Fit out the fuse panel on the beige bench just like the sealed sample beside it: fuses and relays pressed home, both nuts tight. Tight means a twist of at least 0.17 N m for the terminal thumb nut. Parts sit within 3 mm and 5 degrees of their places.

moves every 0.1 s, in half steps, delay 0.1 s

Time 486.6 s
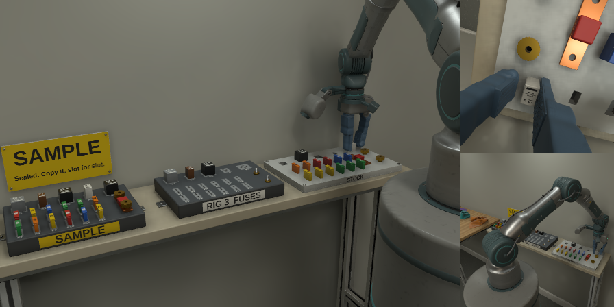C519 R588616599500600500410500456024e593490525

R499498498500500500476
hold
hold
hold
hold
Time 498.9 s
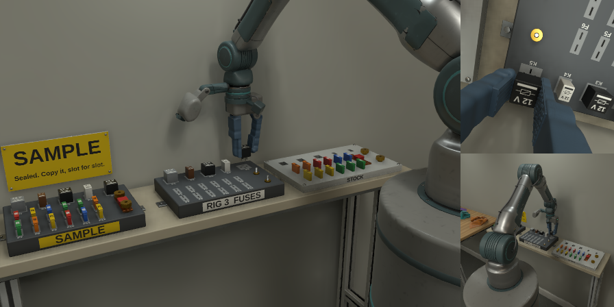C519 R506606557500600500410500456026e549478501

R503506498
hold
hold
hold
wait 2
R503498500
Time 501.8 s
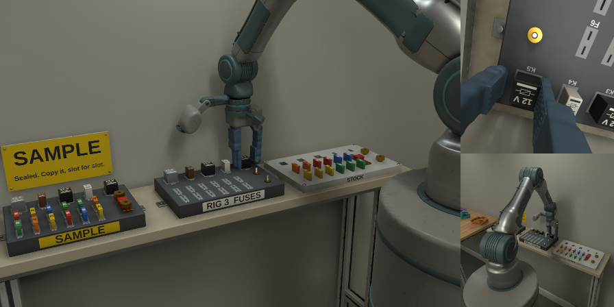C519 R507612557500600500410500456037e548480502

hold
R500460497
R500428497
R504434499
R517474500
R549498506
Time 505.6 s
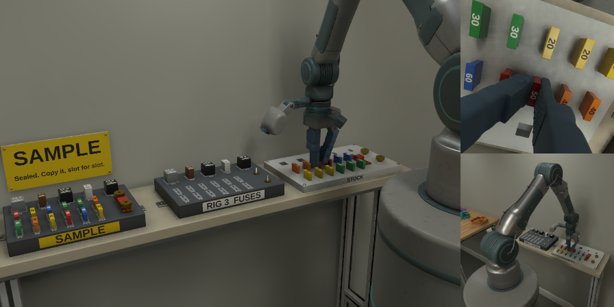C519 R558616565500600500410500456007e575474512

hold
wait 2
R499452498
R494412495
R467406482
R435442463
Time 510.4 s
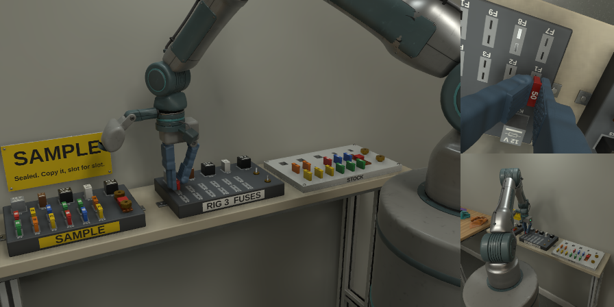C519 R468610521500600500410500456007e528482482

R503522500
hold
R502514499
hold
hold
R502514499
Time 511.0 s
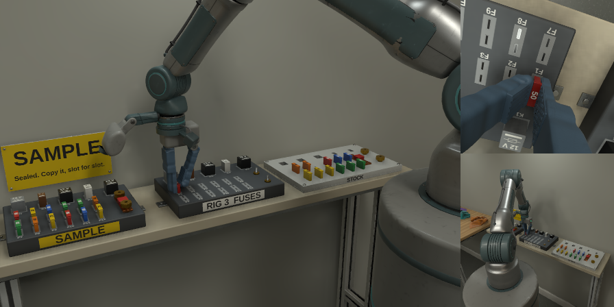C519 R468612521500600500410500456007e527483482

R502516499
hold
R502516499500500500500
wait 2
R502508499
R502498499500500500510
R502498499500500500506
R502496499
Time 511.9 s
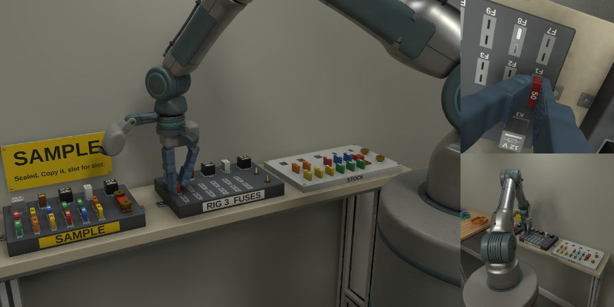C519 R468612521500600500410500456017e527483482

hold
hold
hold
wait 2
R502460499
R504428499
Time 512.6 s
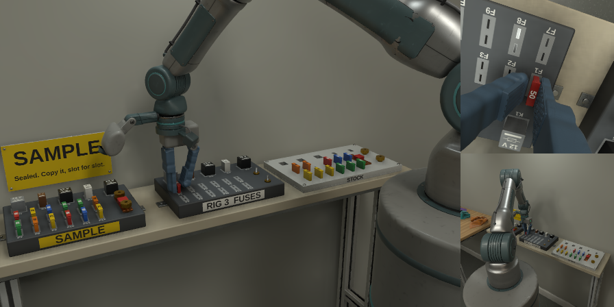C519 R468612521500600500410500456013e528481481

R519432506
R545472514
R576498525
R598500534
R612498536
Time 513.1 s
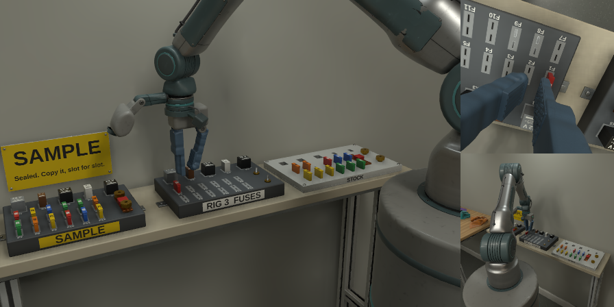C519 R478602524500600500410500456013e537472483

R612496536
R609496536
R609498536
R609498536
R609498536
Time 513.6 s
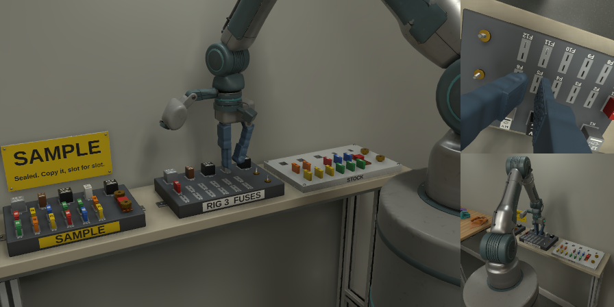C519 R509602535500600500410500456013e551465489

R609496536
R609498536
R609498536
R609498536
R609498536
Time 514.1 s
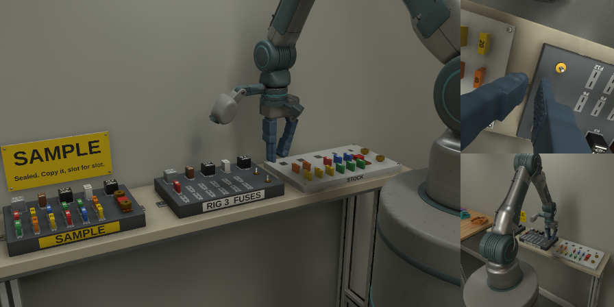C519 R533602544499600500410499456013e565461495

R607498537
R609498536
R609496536
R608496534
R606500535
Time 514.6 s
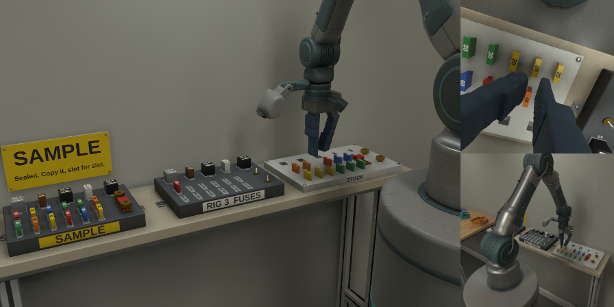C519 R561602554499600500410499456013e580460500

R606510535
R602522533
R585530527
R560530520
R530518510
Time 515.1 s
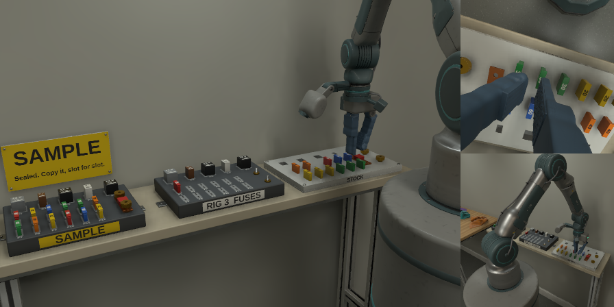C519 R586608563499600500410499456013e592465508

hold
hold
hold
R500498497
hold
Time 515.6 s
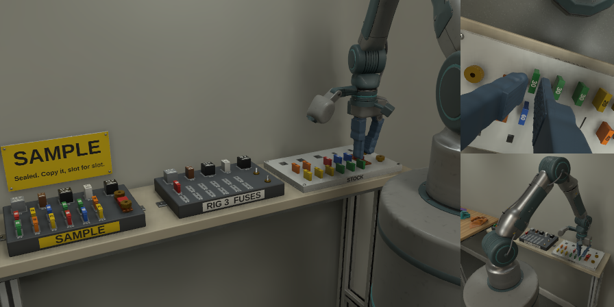C519 R587609564500600500410500456013e592466509

hold
R496498495
hold
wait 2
R500502497
R500508497
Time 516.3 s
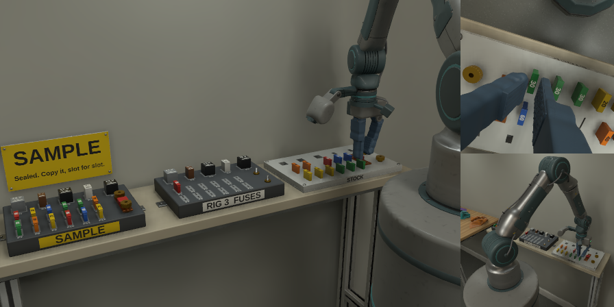C519 R587609564500600500410500456013e592466509

R500524497
R500536497
R503532498
R504516499
hold
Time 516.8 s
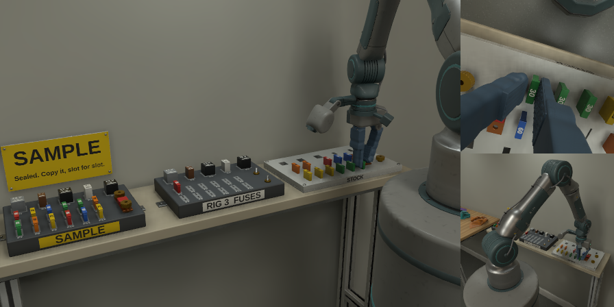C519 R587616564500600500410500456013e592471513

hold
hold
R500498500500500500487
hold
hold
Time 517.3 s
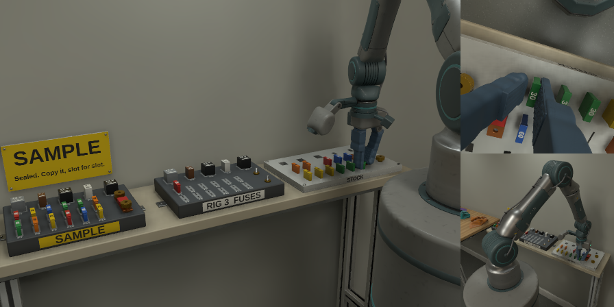C519 R588616564500600500410500456008e592471513

hold
hold
hold
R500452497
R494412495
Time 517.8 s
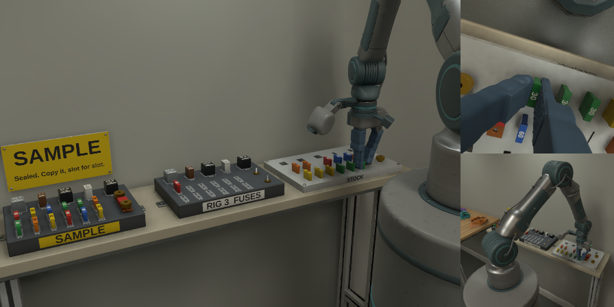C519 R588614564500600500410500456007e593469511

R470406483
R440440467
R415474459
R402490456
R399498451
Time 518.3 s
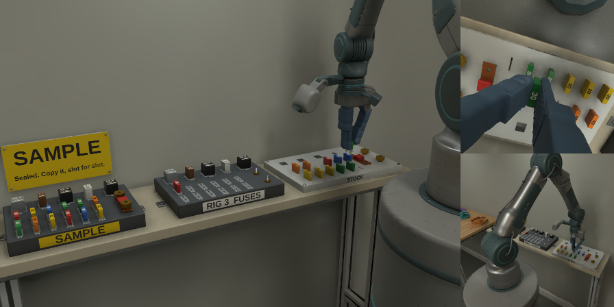C519 R572601557501600500410501456007e585460501

R399496451
R399496451
R399496451
R399498451
R399498451
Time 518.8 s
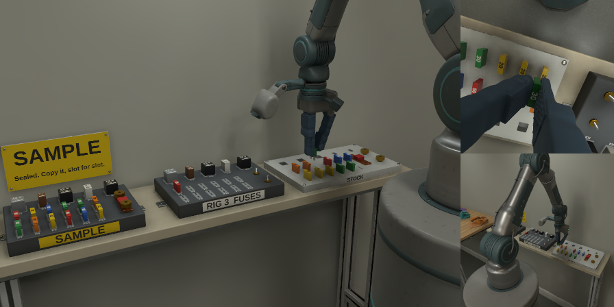C519 R544600544501600500410501456007e571458494

R399498451
R399498451
R400498453
R400498453
R400498453
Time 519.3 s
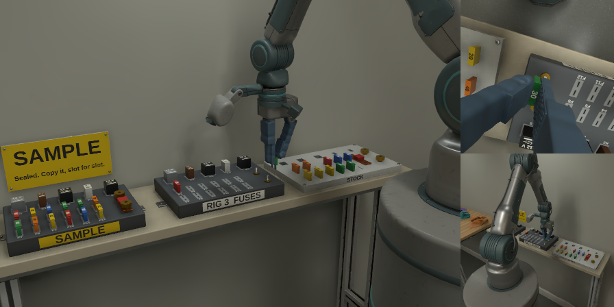C519 R519600531501600500410501456007e557460487

R398498454
R400498453
R400498453
R401496454
R401498454
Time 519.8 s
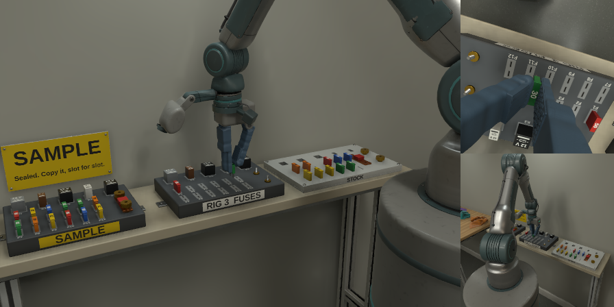C519 R496600520501600500410501456007e544464480

R401498454
R407500455
R426510465
R449524475
R476534488500500503500
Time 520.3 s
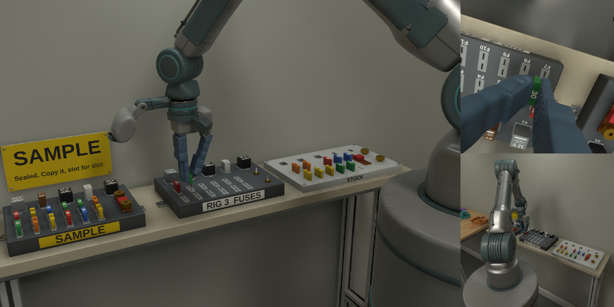C519 R475603511501600500410501456007e532471475

R493532498
R503518500
R503504500
hold
hold
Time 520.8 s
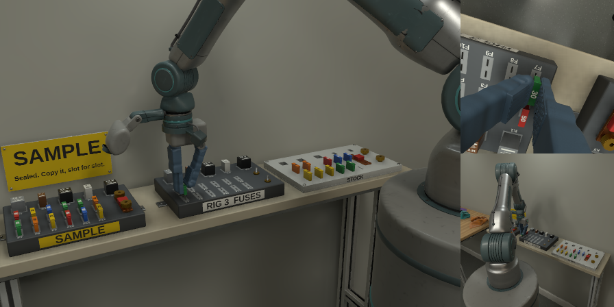C519 R473608510500600500410500456007e530474476

hold
hold
R506496501
hold
hold
R503498500
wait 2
R500498500
R499498498
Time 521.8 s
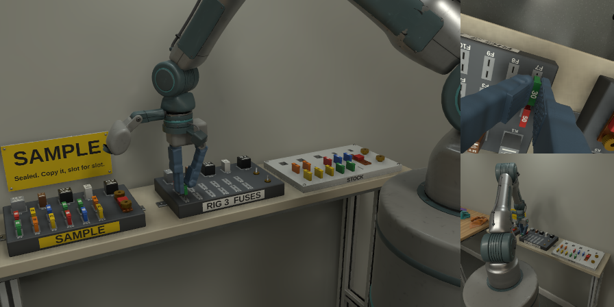C519 R474608510500600500410500456007e530474476

R499500498
R502502499
R503508500
R503516500
hold
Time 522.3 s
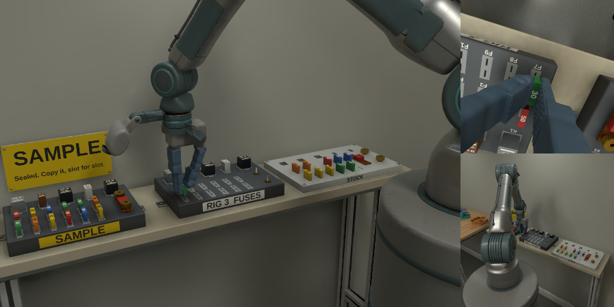C519 R473608510500600500410500456007e530475476

R503518500
hold
hold
R503508500
R503500500
R503498500
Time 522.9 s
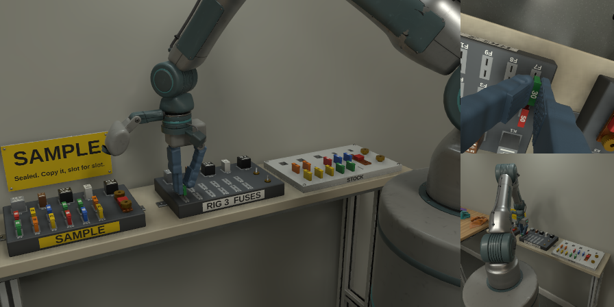C519 R473608510500600500410500456007e530475476

hold
hold
R503498498
R503500498
R503508498
R504516499
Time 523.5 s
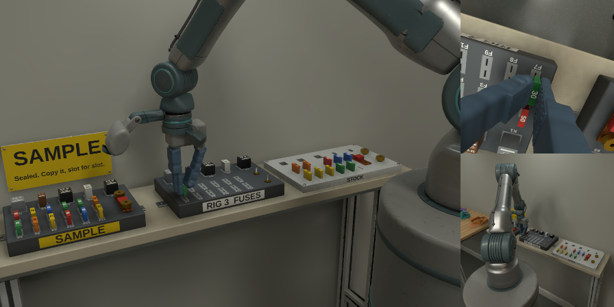C519 R473608510500600500410500456007e530475476

hold
hold
R502506499
R502498499
R502496499
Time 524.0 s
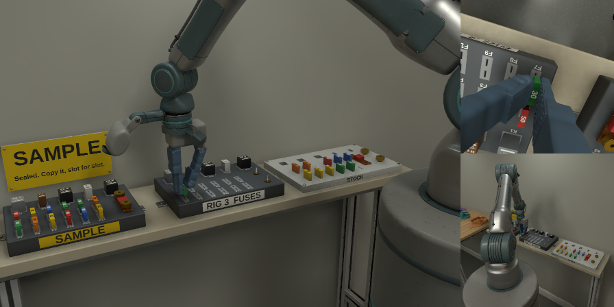C519 R473608510500600500410500456007e530475476

hold
hold
hold
R503500498
R504508499
R504514499
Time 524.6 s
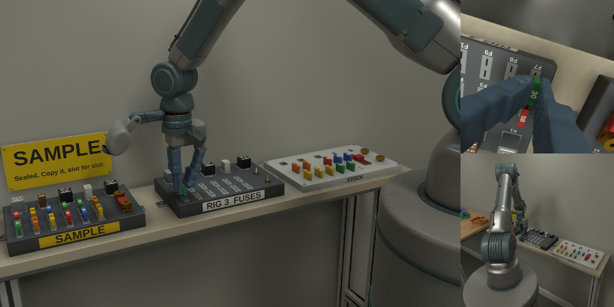C519 R473608510500600500410500456007e530475476

R502514499
hold
hold
R502516499
R502526499
R502528499
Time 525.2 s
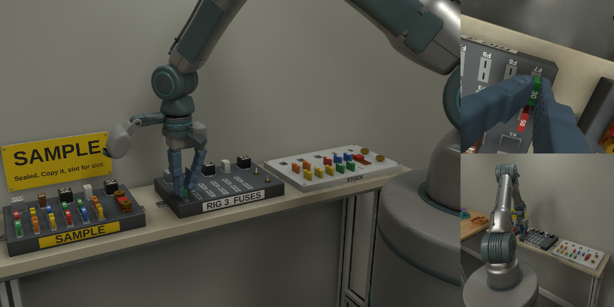C519 R473610510500600500410500456007e529476477

hold
hold
hold
R502520499
R502522499
hold
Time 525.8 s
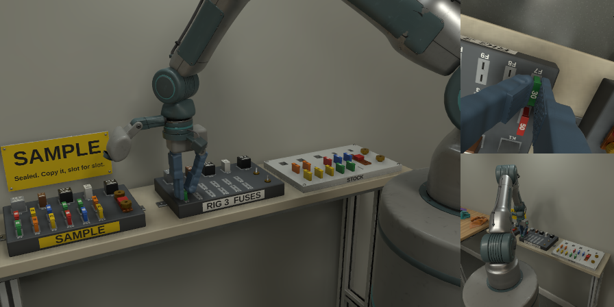C519 R473611510500600501410500456007e529477477

hold
R502526499
R502528499
hold
hold
R502532499
R502534499
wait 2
R502516499
R502500499
R502496499
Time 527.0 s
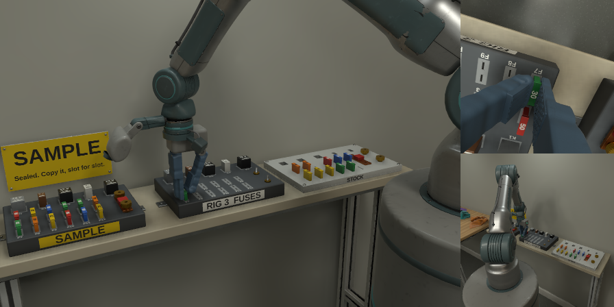C519 R473611510500600500410500456007e529477477

hold
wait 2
R500496500500500500510
R500496500500500500506
hold
hold
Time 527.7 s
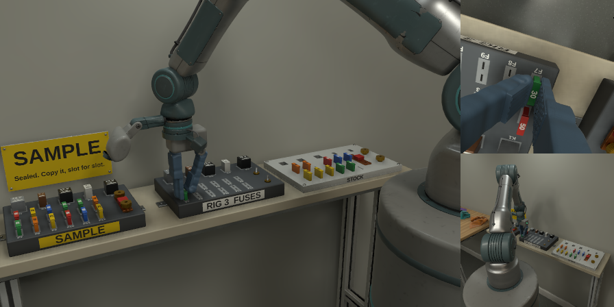C519 R473611510500600500410500456017e529476477

hold
hold
R503462498
R503432498
R512438503
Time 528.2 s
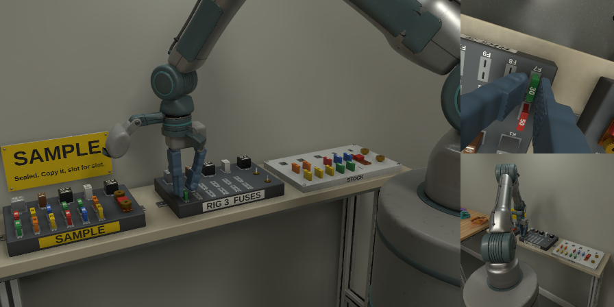C519 R473603510500600500410500456013e531472475

R528476511
R558498527
R585500537
R600498540
R601496542
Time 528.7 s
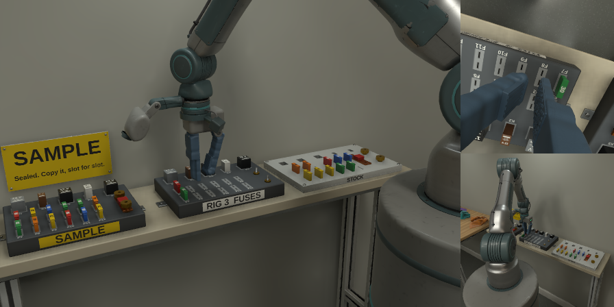C519 R488602517500600500410500456013e540466479

R599498543
R599498543
R601498542
R599496543
R600498540
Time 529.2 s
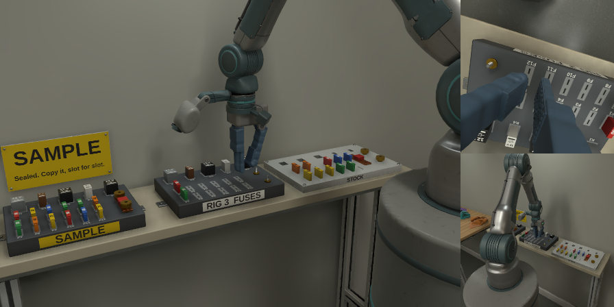C519 R513602528500600500410499456013e553461486

R598498541
R598498541
R599500543
R598510541500500500500
R593520541
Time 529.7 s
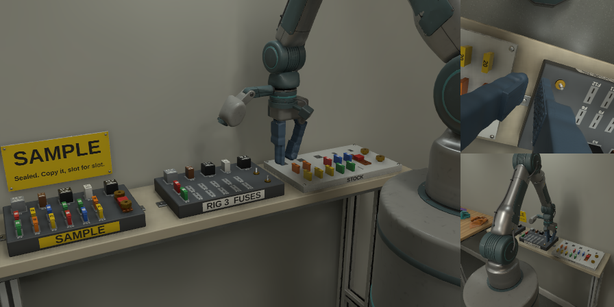C519 R537603540499600500410499456013e565460493

R576528531
R553530521
R526520508
R508508501
hold
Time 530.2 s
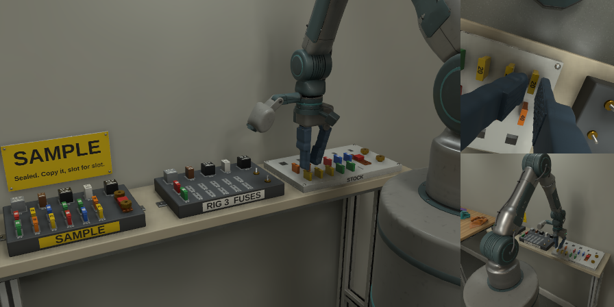C519 R549609545499600500410499456013e570463499

hold
hold
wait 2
R498498497
hold
hold
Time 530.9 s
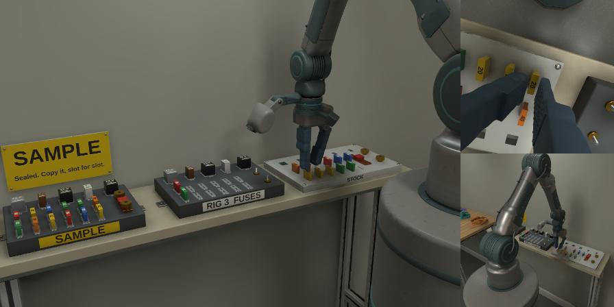C519 R549609545500600500410499456013e570463499

hold
R499502498
R500508500
R500526500502500499500
R502538499
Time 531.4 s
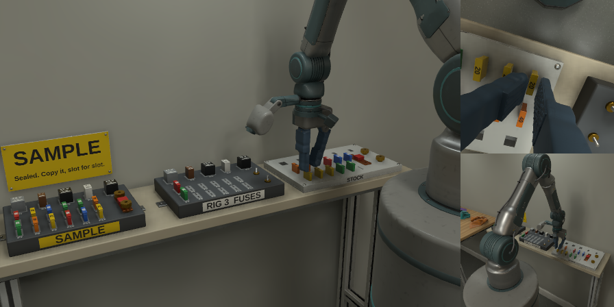C519 R549611545500600500410500456013e569465501

R503532498
R506514501
R504502499
hold
hold
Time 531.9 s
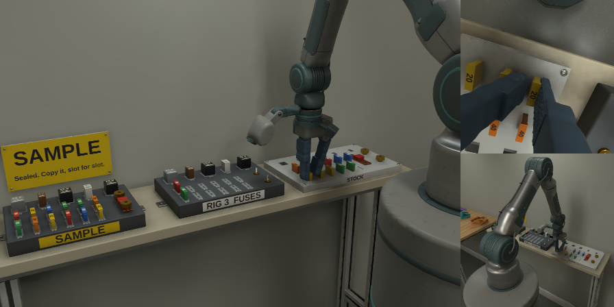C519 R549616545500600500410500456013e568468503

R500498500500500500487
hold
hold
hold
hold
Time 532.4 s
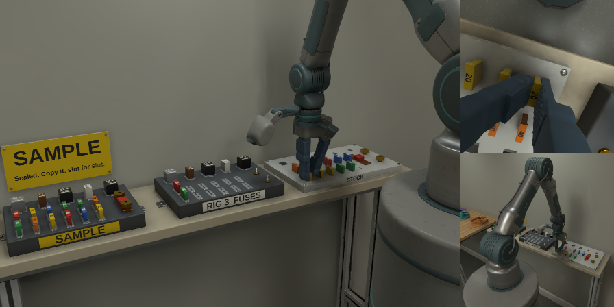C519 R549616545500600500410500456007e568468503

hold
R500452497
R494412495
R468408487
R433442477
R401474471
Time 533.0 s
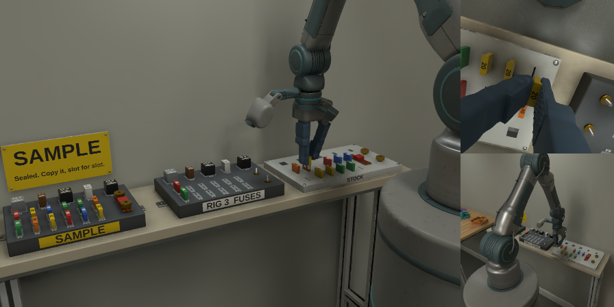C519 R543601543500600501410500456007e568459494

R387490469
R386496465
R385496466
R386498465
R385498466
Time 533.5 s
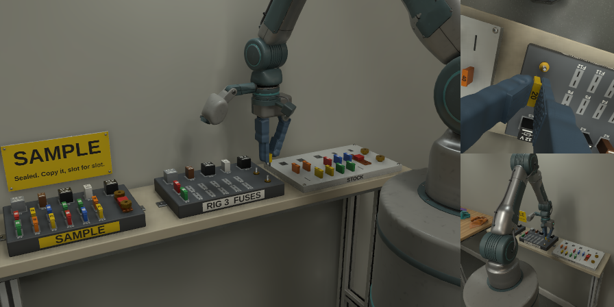C519 R514600535501600500410501456007e554463488

R385498466
R386498468
R388498466
R390500467
R407512472
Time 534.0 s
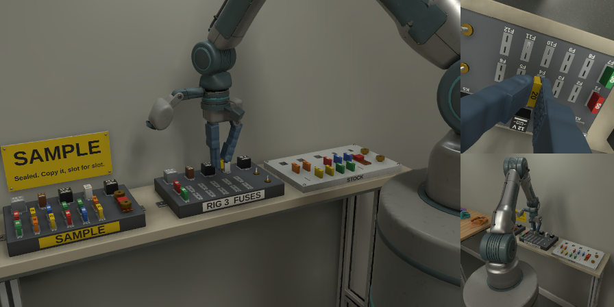C519 R485600527501600500410501456007e539470483

R430526480
R463534490
R488530497
R502518499
hold
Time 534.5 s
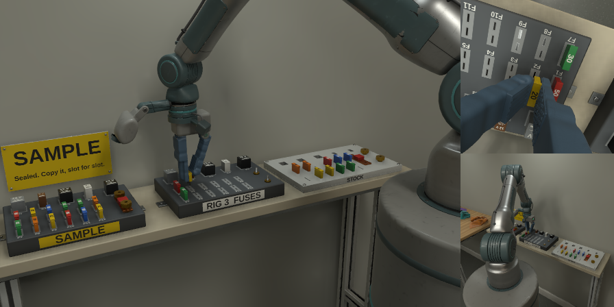C519 R475607524500600500410500456007e532477483

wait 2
R503498500
hold
R504498502
R507496502
hold
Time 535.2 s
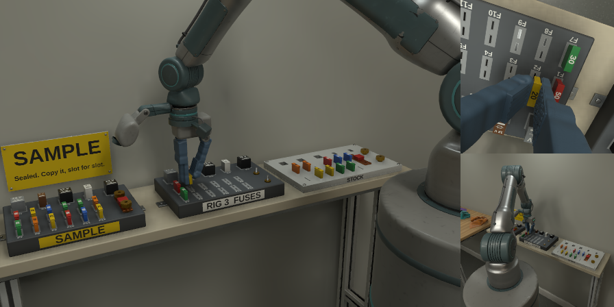C519 R476608524500600500410500456007e532478483

hold
R502498499
hold
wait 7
R503496498
hold
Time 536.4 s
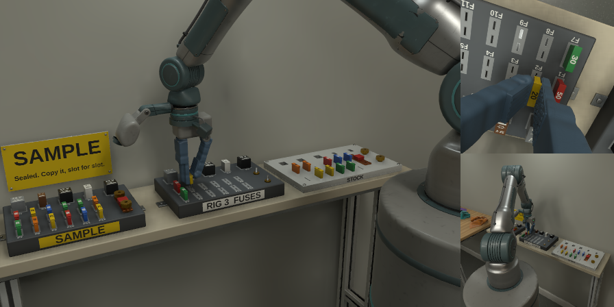C519 R476608524500600500410500456007e532477483

hold
hold
R503500500
R501504502
R501510502
R503514500
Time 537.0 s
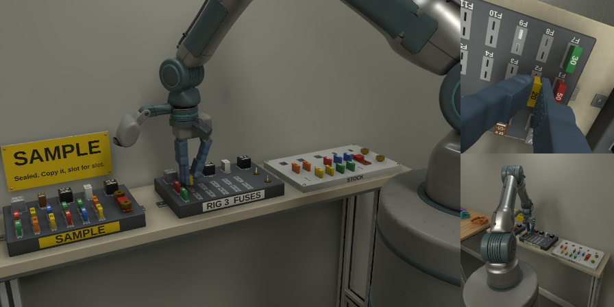C519 R476609524500600500410500456007e532478483

hold
R503504500
hold
hold
R502514499
